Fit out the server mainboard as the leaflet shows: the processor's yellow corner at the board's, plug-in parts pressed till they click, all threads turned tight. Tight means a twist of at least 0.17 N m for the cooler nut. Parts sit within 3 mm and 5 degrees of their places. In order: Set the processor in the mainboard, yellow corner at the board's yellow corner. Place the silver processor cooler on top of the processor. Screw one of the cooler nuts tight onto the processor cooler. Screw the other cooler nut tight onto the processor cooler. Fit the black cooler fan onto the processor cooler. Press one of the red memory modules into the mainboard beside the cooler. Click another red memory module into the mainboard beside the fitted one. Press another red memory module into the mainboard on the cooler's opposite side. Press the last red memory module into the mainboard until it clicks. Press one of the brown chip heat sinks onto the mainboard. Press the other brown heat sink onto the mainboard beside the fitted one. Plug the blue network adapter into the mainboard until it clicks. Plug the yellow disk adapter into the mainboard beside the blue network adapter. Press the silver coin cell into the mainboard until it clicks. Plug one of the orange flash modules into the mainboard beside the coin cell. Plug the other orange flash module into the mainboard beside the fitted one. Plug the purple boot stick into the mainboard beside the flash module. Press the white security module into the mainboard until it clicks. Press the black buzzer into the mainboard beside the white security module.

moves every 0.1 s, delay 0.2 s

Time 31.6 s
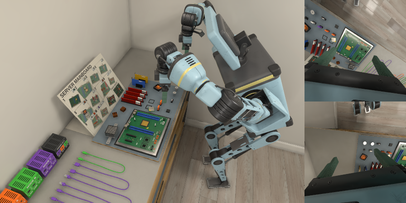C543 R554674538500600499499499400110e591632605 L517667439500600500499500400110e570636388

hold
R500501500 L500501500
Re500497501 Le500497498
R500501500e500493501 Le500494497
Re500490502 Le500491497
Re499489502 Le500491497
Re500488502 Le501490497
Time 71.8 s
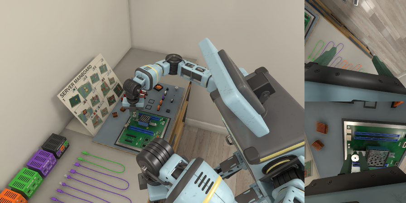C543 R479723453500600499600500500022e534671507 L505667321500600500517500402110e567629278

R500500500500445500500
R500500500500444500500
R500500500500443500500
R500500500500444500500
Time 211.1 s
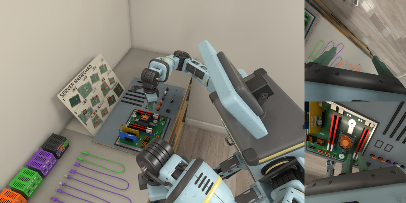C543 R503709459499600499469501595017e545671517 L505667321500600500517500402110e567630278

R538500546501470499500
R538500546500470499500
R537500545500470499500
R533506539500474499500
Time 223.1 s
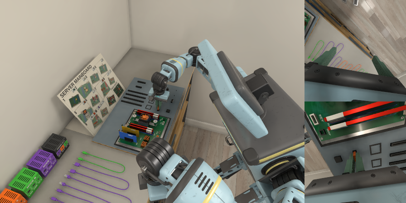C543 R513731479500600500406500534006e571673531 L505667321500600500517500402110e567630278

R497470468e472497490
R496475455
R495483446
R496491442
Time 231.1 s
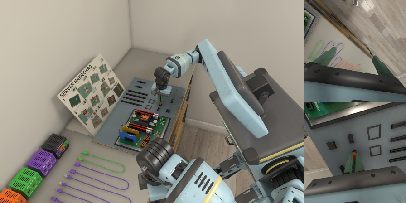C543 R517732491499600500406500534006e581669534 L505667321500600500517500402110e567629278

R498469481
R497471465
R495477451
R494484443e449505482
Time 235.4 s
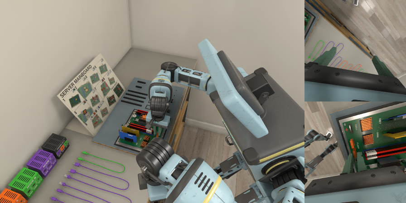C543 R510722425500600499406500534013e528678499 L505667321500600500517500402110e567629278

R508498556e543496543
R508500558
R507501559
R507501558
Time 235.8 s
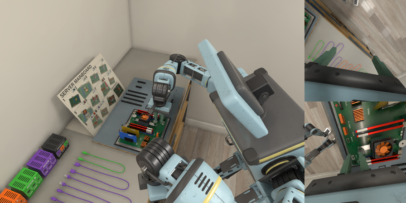C543 R513717445500600499406500534022e543674515 L505666321500600500517500402110e567629278

R508500558
R508500558
R507500558
R507500558
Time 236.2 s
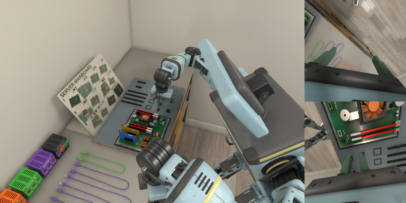C543 R517717471499600499406500533022e567671530 L505667321500600500517500402110e567629278

R507503550e537497507
R506509540
R503514526
R501516512
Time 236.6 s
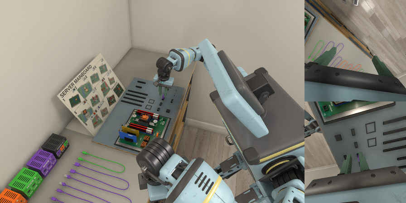C543 R520717493499600499406500534022e587668535 L505667321500600500517500402110e567629278

R500513504
hold
hold
hold
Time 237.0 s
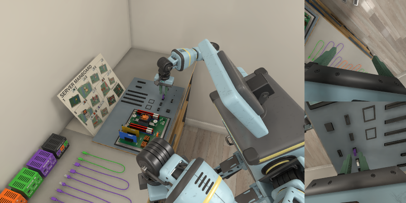C543 R521724503499600499406499533022e592668535 L505667321500600500517500402110e567629278

R500504499
R500508499
R501513500
R500516500
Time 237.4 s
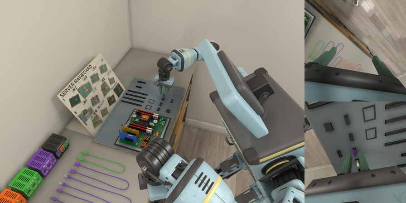C543 R521725503499600499406499534022e592668535 L505667321500600500517500402110e567629278

R500511500
R500504500
hold
R500500500500500500478
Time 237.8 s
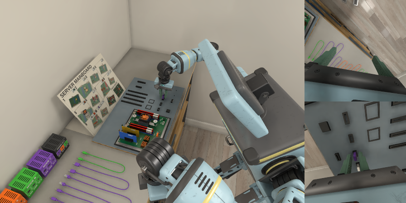C543 R521730503499600500406499533022e591668535 L505667321500600500517500402110e567629278

hold
hold
hold
hold
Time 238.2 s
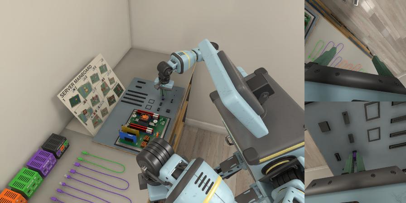C543 R522730503499600500406499534007e591668535 L505667321500600500517500402110e567629278

hold
R500494500
R500487499
R499476496
R499469490
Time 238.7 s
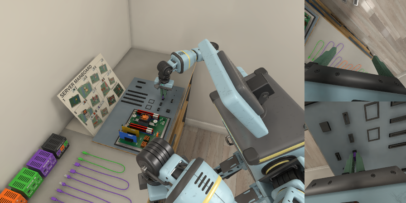C543 R521730503499600499406500534007e592668535 L505667321500600500517500402110e567629278

R498474476
R496485462
R494493450
R494498444
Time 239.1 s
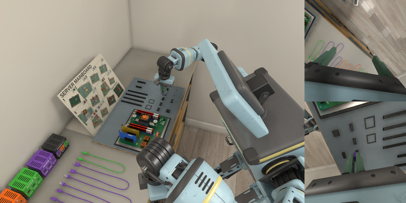C543 R521717495499600500406499534007e589668535 L505667321500600500517500402110e567629278

R494501441
R494501441
R494500441e447506476
R494500441e446504469
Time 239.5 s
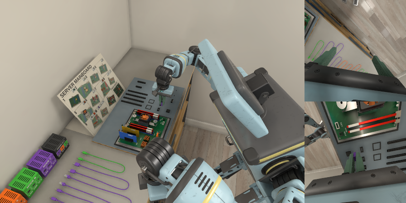C543 R518717470500600500406500533007e569671531 L505667321500600500517500402110e567629278

R493500441e448503465
R494501444
R495504452
R497509464
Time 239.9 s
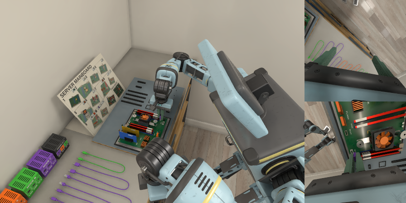C543 R515717444500600500406500533007e545674517 L505666321500600500517500402110e567629278

R498513480
R499515492
R500510499
hold
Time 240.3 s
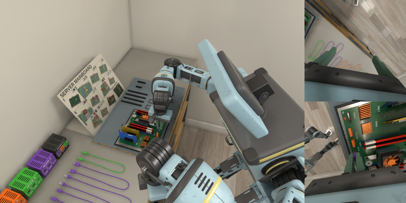C543 R513721431500600500406500534007e532676505 L505667321500600500517500402110e567629278

hold
hold
R500501500
R500503500
R500504500
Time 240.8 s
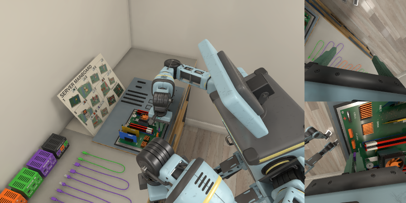C543 R513723430500600499406500533007e532678505 L505667321500600500517500402110e567629278

R500505500
R500508500
R500510500
R500511500
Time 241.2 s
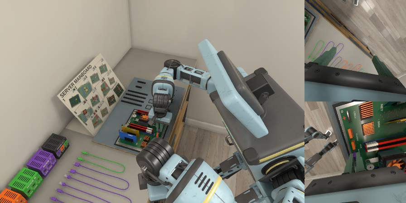C543 R513725430500600499406500533007e533678505 L505667321500600500517500402110e567629278

R500511500
R500513500
R500513500
R500507500
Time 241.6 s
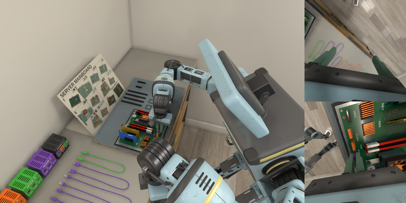C543 R513726430499600499406500534007e533679505 L505667321500600500517500402110e567629278

R500504500
R500501500
R500499500
hold
hold
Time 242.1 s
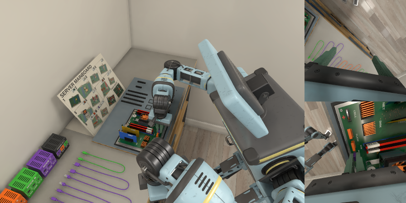C543 R513727430500600499406500533007e533680505 L505667321500600500517500402110e567629278

R500499500500500500510
R500499500500500500507
R500499500
hold
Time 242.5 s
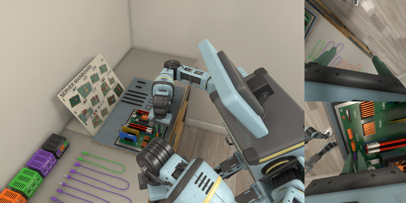C543 R513726430500600499406500533016e533680505 L505667321500600500517500402110e567629278

R500495501
R500487502
R501480507
R503477517e510486513
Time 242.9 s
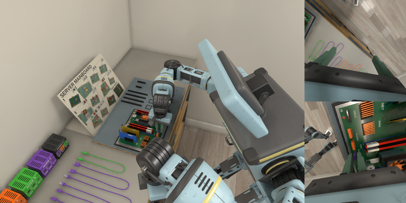C543 R513725431500600499406500534014e533679505 L505667321500600500517500402110e567629278

R504481529500500499507e520487523
R506491542
R507498551
R508500556
